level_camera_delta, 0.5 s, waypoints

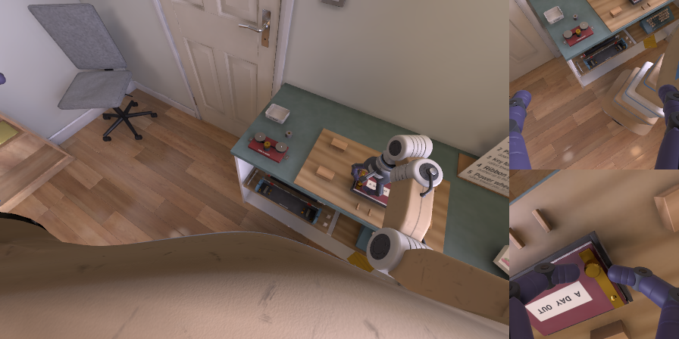R 389 610 259, 0 100 0, -45 0 89, 25, tips 0 -21 130, 0 20 131. L -300 145 143, 56 76 32, 48 2 -88, 126, tips 0 75 146, 0 -74 147. Base. Head 8 62. Camera 668, 0 89 47, 100 0 0

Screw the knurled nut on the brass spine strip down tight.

R500500499499365500501t500500500i500500500 L500500500 B500500500
